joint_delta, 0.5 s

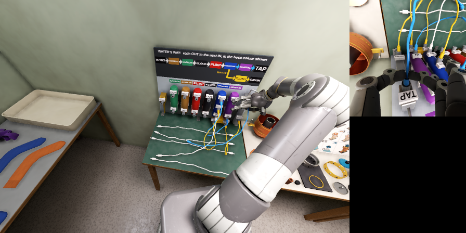R joints 60 45 22 80 -6 54 -134, 610 -429 1043, 37 13 -92, 30 92 25, 3, tips 0 -16 158, 30 97 176, 0 10 159, -30 97 175. Torso joints 844. Base. Head -8 48. Camera 19 145 1711, 66 -9 -74, -14 -99 0

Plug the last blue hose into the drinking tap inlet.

R500499499502498502498497t500504499i500507496m500498500r500506497 B499500499
